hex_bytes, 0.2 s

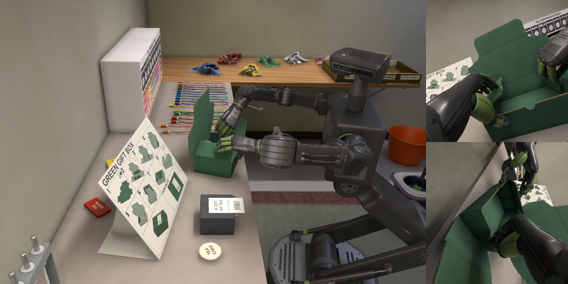R 59 740 1394, -48 87 11, -21 0 -98, 0, tips 16 39 124, 22 52 126, 3 53 126, -11 39 117, -28 49 110. L 77 709 1200, -50 77 40, 80 58 -11, 74, tips 13 -2 125, 21 -89 126, 4 -93 125, -12 -89 122, -27 -90 109. Base. Camera 804, 1 49 87, 100 -2 0

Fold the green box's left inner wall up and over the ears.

800800800800800800FFF8008008008008008008008008008008008008008008008018057FF8027F8808631800800800800800800800800800800800800800800800800800800
